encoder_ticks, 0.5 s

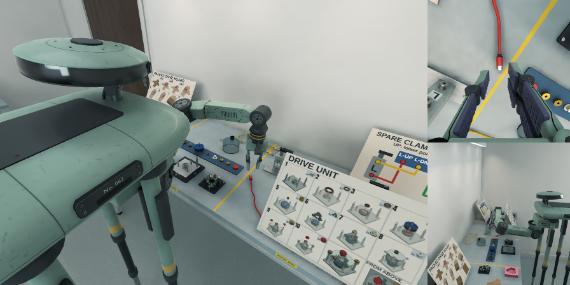R joints -25 102 75 114 74 98 65, 587 -236 82, 1 0 -100, -41 91 0, 30. Torso joints 615. Base. Camera -143 -449 681, 72 42 -55, 51 -86 2
1759,3206,2906,3341,2886,3166,2787,30,615,0,0,2048

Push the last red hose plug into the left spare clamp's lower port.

1755,3206,2905,3344,2882,3168,2781,30,615,0,0,2048
